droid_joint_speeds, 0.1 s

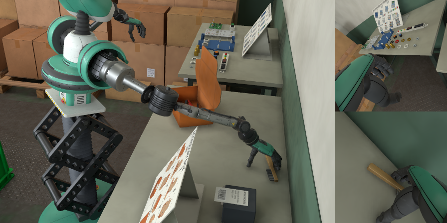R joints 66 70 -81 51 75 -31 25, 524 -683 14, 1 -6 -100, 83 -55 4, 96, tips 15 -10 123, 21 103 125, 4 105 126, -12 106 122, -27 101 104. L joints 25 56 7 128 50 -89 29, 480 317 275, 18 0 -98, -98 -3 -18, 47, tips 15 -16 124, 21 -78 125, 4 -78 125, -12 -78 122, -28 -80 109. Torso joints 248. Base. Camera -510 -1560 993, 47 73 -49, 85 -53 2

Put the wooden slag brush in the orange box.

[0.00, -0.01, 0.00, -0.02, 0.02, 0.00, -0.02, 0.10, 0.000, 0.000, 0.000, 0.000, 0.000, 0.000, 0.000, 0.000, 0.000, 0.000, -0.012, 0.001, -0.003, -0.022, 0.009, 0.01, 0.00, -0.02, -0.01, 0.00, 0.00, 0.00, 0.51, 0.000, 0.000, 0.000, 0.000, 0.000, 0.000, 0.000, 0.000, 0.000, 0.000, 0.000, 0.000, 0.000, 0.000, 0.000, 0.000, 0.000, 0.000, 0.00]
